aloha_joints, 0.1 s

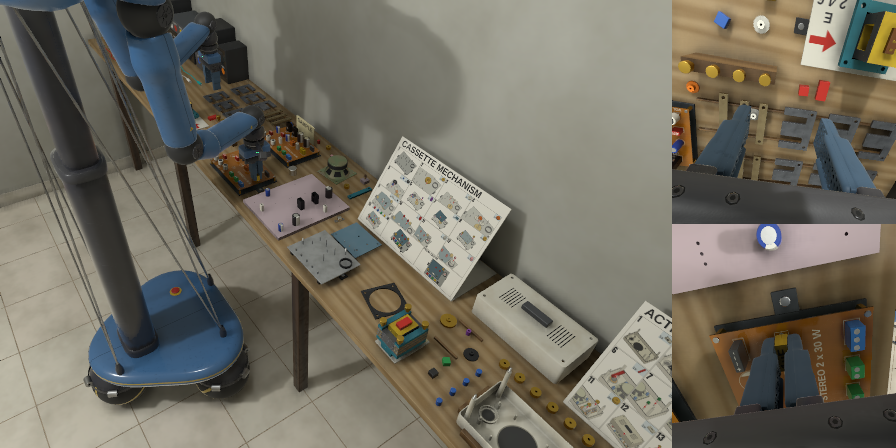R joints -28 1 84 0 -85 -63, 393 -48 28, 0 0 -100, -100 -1 0, 10. L joints 23 8 103 0 -111 -23, 444 369 181, 0 0 -100, 0 100 0, 60. Torso joints 845. Base. Camera -252 -1360 1068, 46 60 -65, 82 -58 4
[0.397, 0.142, 1.799, -0.001, -1.943, -0.401, 0.63, -0.489, 0.016, 1.469, 0.003, -1.484, -1.096, 0.10, 0.845, 0.000, 0.000, 0.000]

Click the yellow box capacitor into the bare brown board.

[0.395, 0.147, 1.792, -0.002, -1.945, -0.399, 0.63, -0.486, 0.021, 1.430, 0.004, -1.451, -1.097, 0.00, 0.844, 0.000, 0.000, 0.000]
